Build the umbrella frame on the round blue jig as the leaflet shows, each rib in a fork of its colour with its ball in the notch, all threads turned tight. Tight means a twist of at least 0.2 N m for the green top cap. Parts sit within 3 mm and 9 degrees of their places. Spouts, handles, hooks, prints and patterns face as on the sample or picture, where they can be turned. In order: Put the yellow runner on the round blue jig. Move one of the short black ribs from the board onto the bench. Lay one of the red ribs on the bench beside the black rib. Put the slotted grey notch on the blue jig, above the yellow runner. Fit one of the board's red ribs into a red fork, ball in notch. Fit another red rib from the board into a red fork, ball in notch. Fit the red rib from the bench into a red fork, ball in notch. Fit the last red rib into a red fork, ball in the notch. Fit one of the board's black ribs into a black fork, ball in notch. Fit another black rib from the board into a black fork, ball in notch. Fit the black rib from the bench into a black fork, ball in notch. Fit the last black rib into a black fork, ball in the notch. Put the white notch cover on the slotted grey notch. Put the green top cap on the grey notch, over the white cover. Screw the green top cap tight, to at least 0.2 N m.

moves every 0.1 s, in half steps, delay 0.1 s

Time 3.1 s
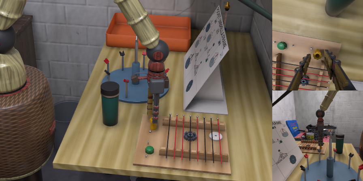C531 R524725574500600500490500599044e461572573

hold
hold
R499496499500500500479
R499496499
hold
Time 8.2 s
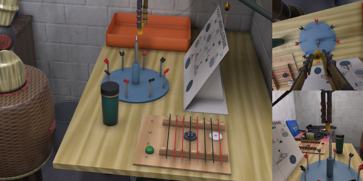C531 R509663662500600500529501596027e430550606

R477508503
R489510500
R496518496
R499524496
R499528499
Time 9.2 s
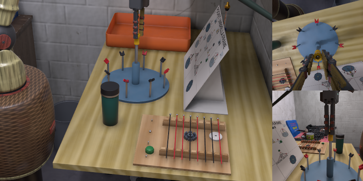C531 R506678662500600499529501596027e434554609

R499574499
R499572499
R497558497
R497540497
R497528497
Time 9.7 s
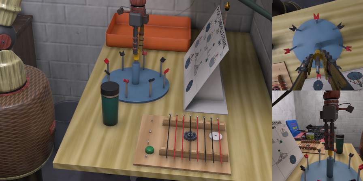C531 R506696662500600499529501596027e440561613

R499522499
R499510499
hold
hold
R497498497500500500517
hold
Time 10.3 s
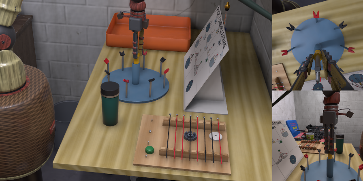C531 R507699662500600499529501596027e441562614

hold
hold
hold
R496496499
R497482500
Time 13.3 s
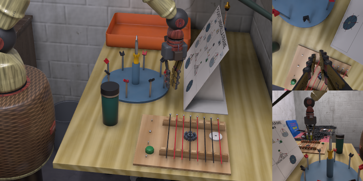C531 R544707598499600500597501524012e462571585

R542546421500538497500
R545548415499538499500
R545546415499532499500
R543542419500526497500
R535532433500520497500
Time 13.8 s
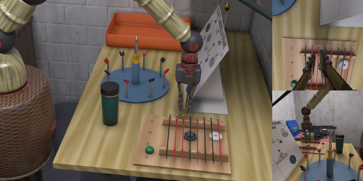C531 R556720577499600500600501492012e474584574

R524520450499512499500
R514508472
R504500487
hold
hold
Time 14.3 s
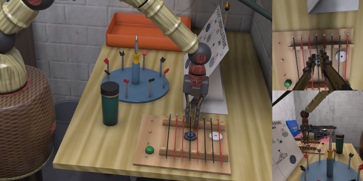C531 R560723570499600500599501487012e477589571

hold
R497512494
R496526490
R494530492
R499522496
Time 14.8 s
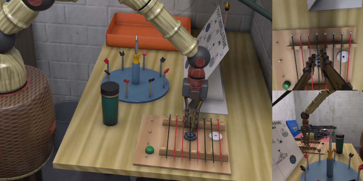C531 R560728568499600500599501487012e478591570

R499510499
hold
hold
R497496497501500499487
hold
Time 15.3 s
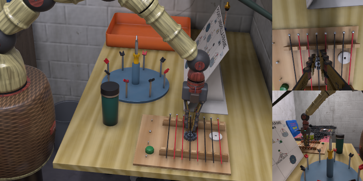C531 R560730568500600500599500487012e478592570

R499496499
hold
hold
hold
hold
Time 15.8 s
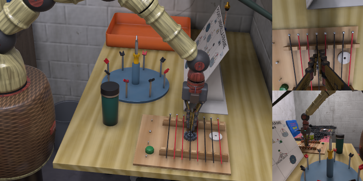C531 R560730568500600500599500487002e478592570

hold
hold
hold
hold
hold
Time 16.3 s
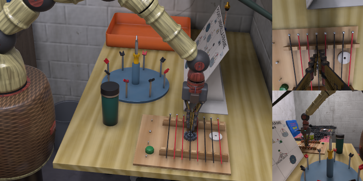C531 R560730568500600500599500487002e478592570

R484468496500504500500
R469446492500510500500
R436450485500516500500
R402478479500522500500
R388498476500526500500
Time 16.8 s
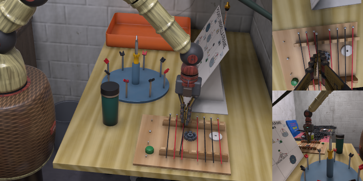C531 R547722566501600500597499476002e470580568

R390506478500528503500
R390510481500530503500
R390510481500532503500
R391510482501534501500
R395510483501536501500
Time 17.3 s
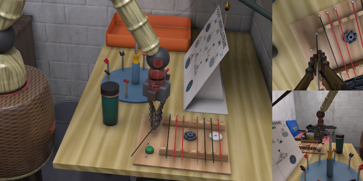C531 R518725561501600500586500449002e457569565

R407510483500536500500
R419508485499536501500
R429510486500538503500
R436512488501538501500
R433516485500538500500
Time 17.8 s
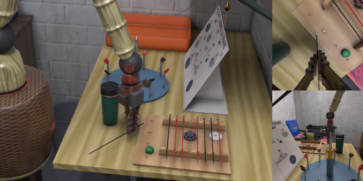C531 R497729557500600501564500423002e450565563

R432520483500536500500
R435526483500528500500
R443530486500518500500
R463530492499510501500
R484524496
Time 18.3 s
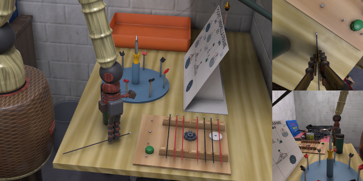C531 R482736554501600500545500411002e449568560

R496512499
hold
Re514502494
hold
hold
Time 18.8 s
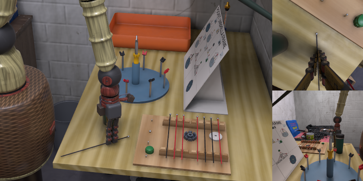C531 R482738554500600500545500411002e451569559

hold
hold
R499496499501500499510
R499496499501500499503
R503480500500498500507
R510452501500494500500
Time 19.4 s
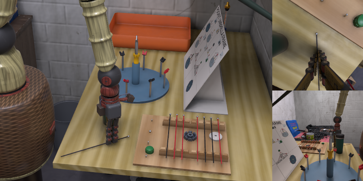C531 R482737554500600500545500411002e450568559

R537436505500486500500
R572446512500476500500
R599462517500470500500
R608474519500464500500
R606478518500462500500
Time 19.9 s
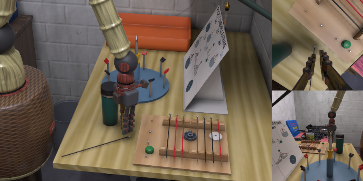C531 R502725557500600500564500423013e450564563

R600476518500462500500
R593476517501462499500
R592476515501460499500
R595480515501462499500
R598482515499462499500
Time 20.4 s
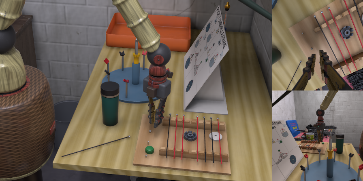C531 R529720562499600500587501451013e461571566

R600488518499462499500
R605494519501462499500
R605504517501466499500
R600514515500472497500
R582518514500480497500
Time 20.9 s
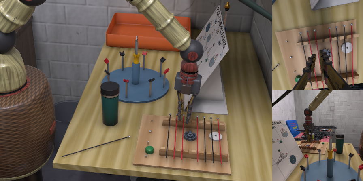C531 R558720567499600500598501481013e475585569

R559516511500488497500
R534508506500494497500
R511500500
hold
R497496497
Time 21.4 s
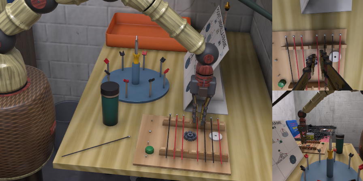C531 R566723569499600499599500487013e480593570

hold
R499506496
R497520492
R496528490
R496526493
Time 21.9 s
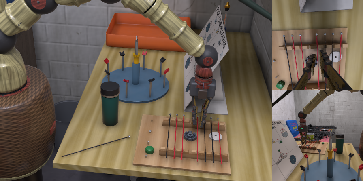C531 R567727568500600500599500487013e481595570

R496516496
R496506499
hold
R497494500501500499487
hold
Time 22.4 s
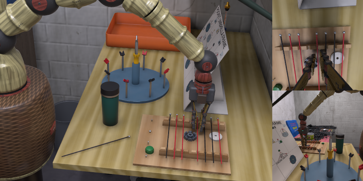C531 R566730568500600500599500487013e481597570

R497496497
hold
hold
hold
hold
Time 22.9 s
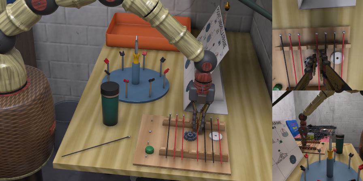C531 R566730567500600500599500487003e481597569

hold
hold
hold
hold
hold
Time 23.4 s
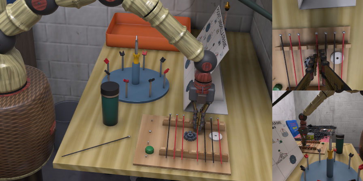C531 R566730567500600500599500487002e481597569

hold
hold
R487468496500504500500
R475446492500510500500
R443452480500518500500
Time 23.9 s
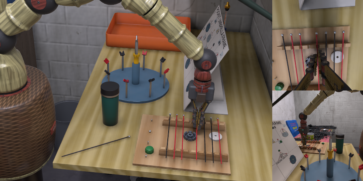C531 R564725567501600500599499484002e478591569

R411480471501524501500
R395500467501530501500
R397506468500534500500
R398512472500536503500
R402512476500536503500
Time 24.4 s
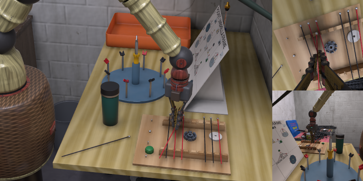C531 R539724559501600500590500457002e466577565

R405510476500536503500
R405508479500536500500
R405508479500536500500
R405508479500536500500
R405510482501536501500
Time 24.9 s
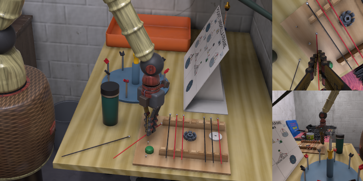C531 R514727554501600500571499430002e456569561

R402512482501536501500
R401516478499534501500
R402520476499530501500
R418526481500524500500
R442530485500516500500
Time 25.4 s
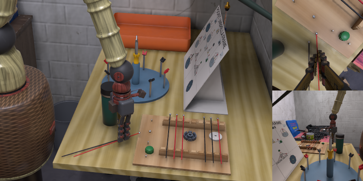C531 R489733549501600500548500412002e449567557

R469528492
R487522496500502503500
R497510497
hold
hold
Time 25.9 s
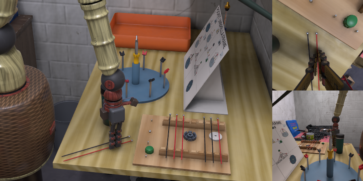C531 R485738547500600500545500410002e451570555

R497498500
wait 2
R500498500
hold
R499500501
hold
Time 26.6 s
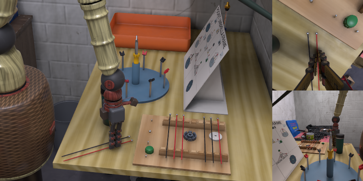C531 R485738547500600500545500410002e451570555

hold
hold
R499498499
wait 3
R497498500500500500510
R497498500500500500503
R497496500500500500540
R503476500500500500540
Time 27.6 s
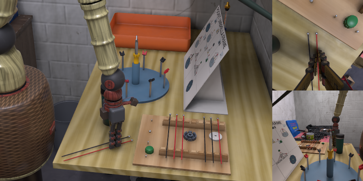C531 R485738548500600500545500410006e451570556

R513448501500502500540
R540436505500504500540
R572446512500506500540
R599460517500506500540
R609470518500508500540
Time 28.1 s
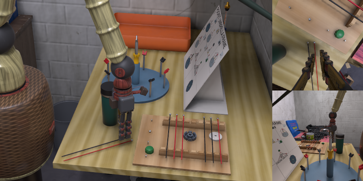C531 R500725550500600500541500409024e449564559

R609474518500510500534
R605472517500510500500
R605472517501510499500
R605476517501510499500
R606486518501510499500
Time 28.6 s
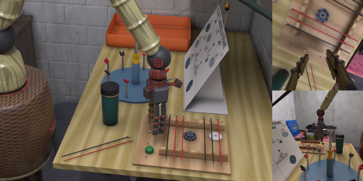C531 R529719555499600500532500405058e460571563

R608494516500510497500
R602504517500508497500
R595512515501506499500
R575516512501504499500
R555516507500504497500
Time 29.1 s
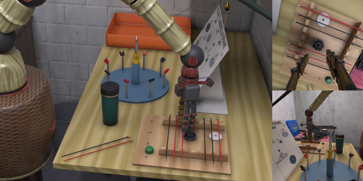C531 R556722560499600500526501403058e474586565

R528508503
hold
hold
R496496499
R499498499
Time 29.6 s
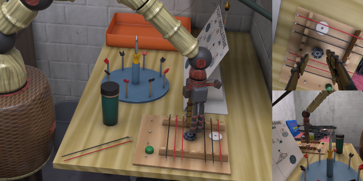C531 R559723560500600500525500403058e476588566

R499510499
R497522500
R496530499
R496530499
R496528499
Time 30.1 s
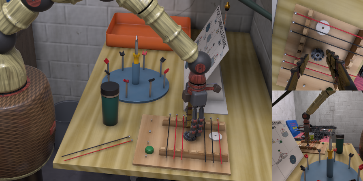C531 R560730560500600500525500403058e478592566

R499526499
R499518499
hold
hold
R496494499500498500486
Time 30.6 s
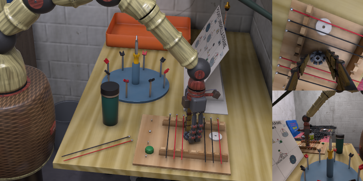C531 R560734560500600500525500403058e479595566

R496496499
R499496499500500500500
R499498499
hold
hold
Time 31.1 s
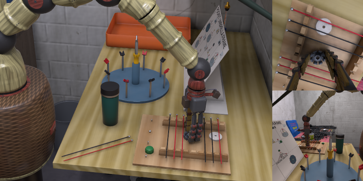C531 R560734560500600500526500403050e479595566

R496496499
hold
R497496497500500500494
R499496499
hold
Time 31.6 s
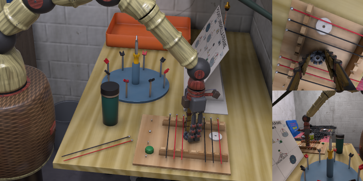C531 R560734560500600500526500403049e479595566

hold
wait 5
R496496499
R494494497
hold
hold
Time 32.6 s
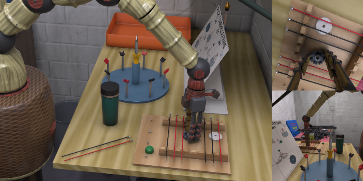C531 R559734560500600500526500403049e479595566

hold
R499472499
R496446504500496500500
R487422524501486499500
R472420545500476500500
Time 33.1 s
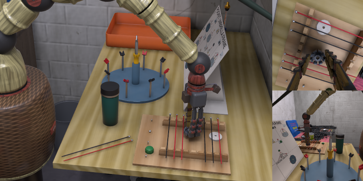C531 R558725562500600500530500405049e476588567

R464428565500468500500
R458442579500464503500
R455450585500458503500
R457450584501454501500
R454450581501452501500
